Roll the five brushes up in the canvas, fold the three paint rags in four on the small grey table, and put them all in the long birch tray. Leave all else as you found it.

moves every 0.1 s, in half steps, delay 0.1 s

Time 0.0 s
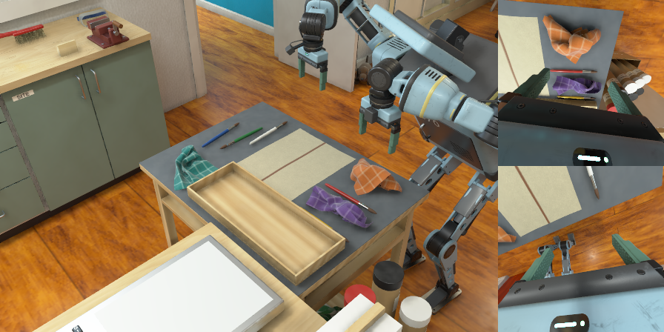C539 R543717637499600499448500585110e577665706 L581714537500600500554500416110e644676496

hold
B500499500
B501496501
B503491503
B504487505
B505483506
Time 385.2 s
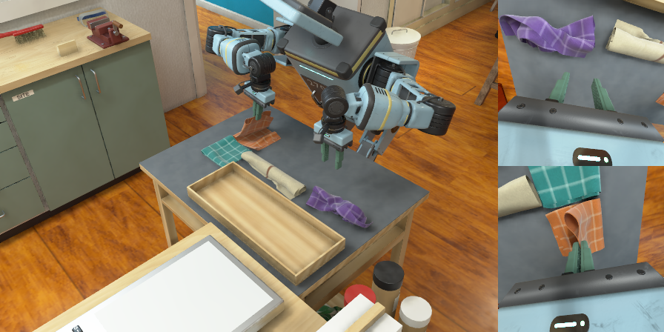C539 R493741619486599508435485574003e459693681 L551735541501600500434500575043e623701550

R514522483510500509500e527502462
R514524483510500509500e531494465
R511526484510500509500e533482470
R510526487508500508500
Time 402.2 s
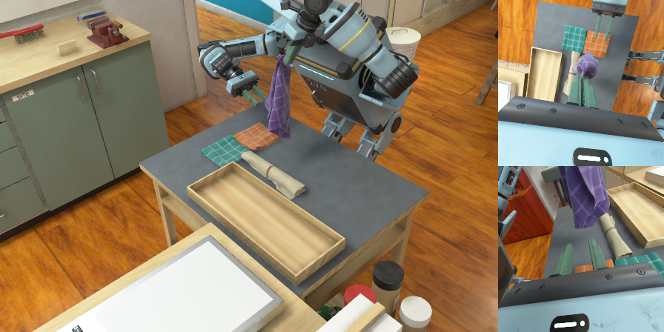C539 R498724618562534429424500434030e444728728 L520670584461591516573521565003e594674560

hold
hold
hold
hold
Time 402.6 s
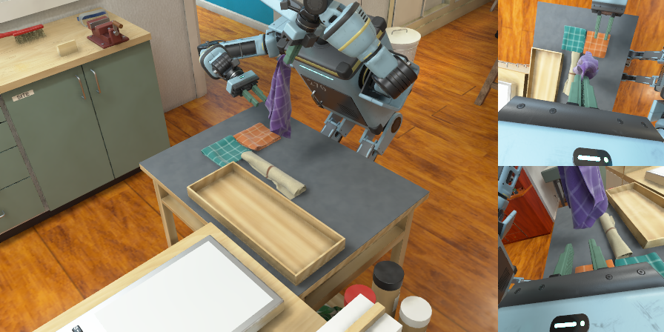C539 R498724618562534429424500434030e444728728 L520670584461591516574521564003e594674560

hold
hold
hold
hold
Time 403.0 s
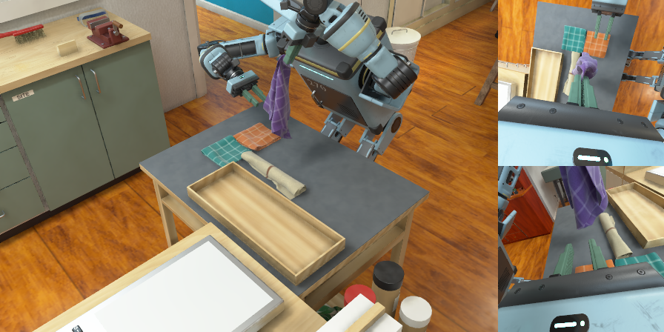C539 R498724618562534429424500434030e444728728 L520670584461591516574521565003e594674560

hold
hold
hold
hold
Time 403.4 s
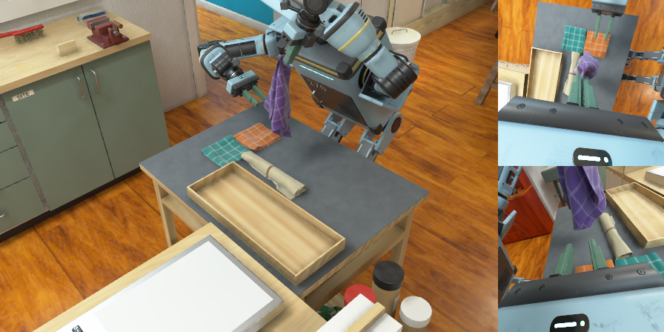C539 R498724618562534429424500434030e444728728 L520670584461591516574521565003e594674560

hold
hold
hold
hold
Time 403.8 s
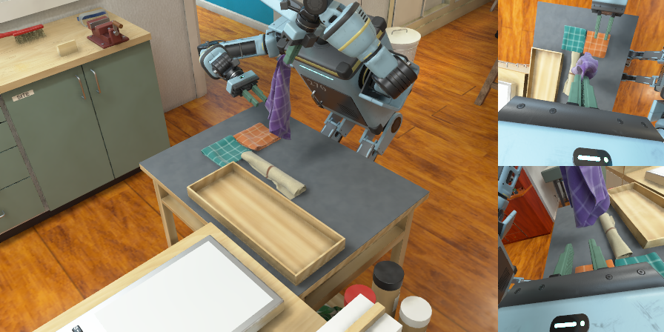C539 R498724618562534429424500434030e444728728 L520670584461591516574521565003e594674560

hold
hold
hold
hold
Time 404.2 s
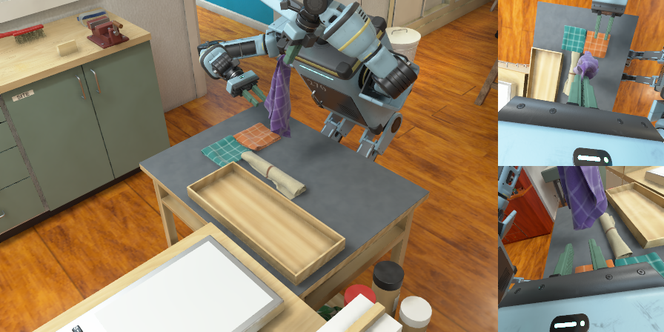C539 R498724618562534429424500434030e444728728 L520670584461591516574521565003e594674560

hold
hold
hold
hold
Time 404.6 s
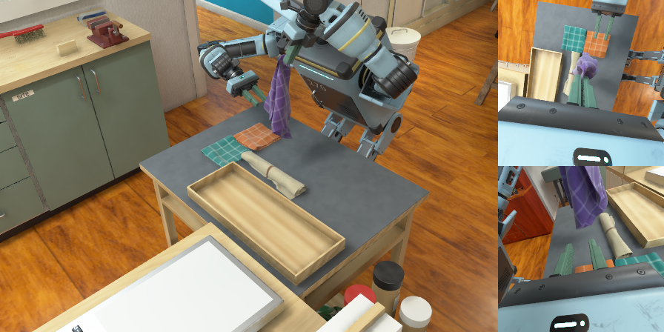C539 R498724618562534429424500434030e444728728 L520670584461591516574521565003e594674560

hold
hold
hold
hold
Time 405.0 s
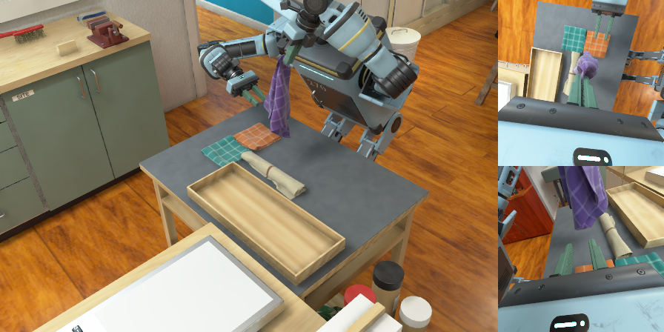C539 R498724618562534429424500434030e444728728 L520670584461591516574521565003e594674560

hold
hold
hold
hold
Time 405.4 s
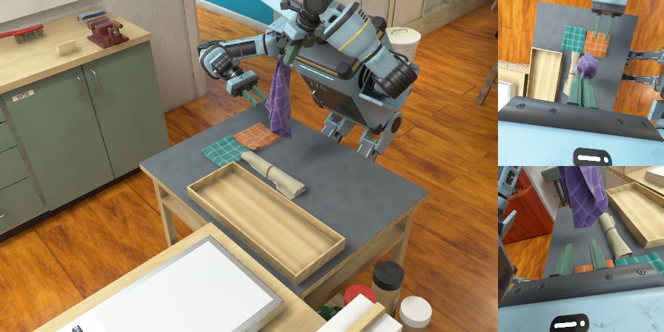C539 R498724618562534429424500434030e444728728 L520670584461591516574521565003e594674560

hold
hold
hold
hold
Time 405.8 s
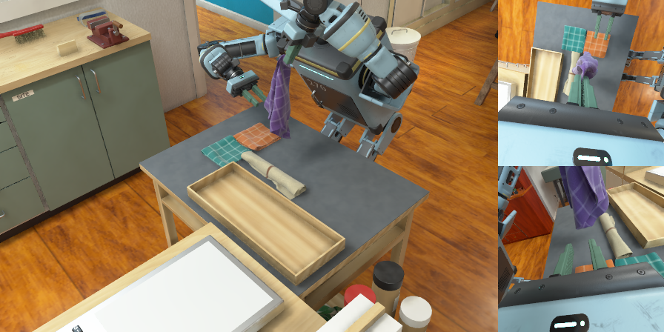C539 R498724618562534429424500434030e444728728 L520670584461591516574521565003e594674560

hold
hold
hold
hold
